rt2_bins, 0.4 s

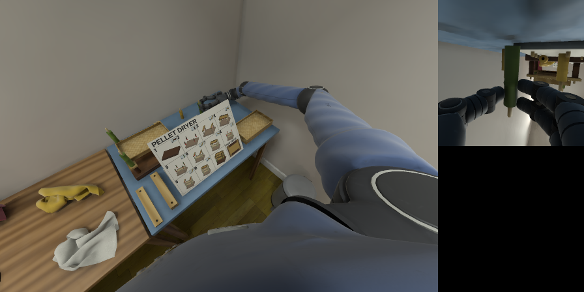R 929 -184 863, -4 99 -9, -100 -4 3, 17, tips 0 -21 176, 15 18 178, -15 19 178. Base. Camera 128 -31 1479, 57 -20 -80, -33 -94 0

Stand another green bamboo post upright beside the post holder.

0 128 128 124 128 128 128 251 128 128 128 128 128 128 128 128 128 128 128 128
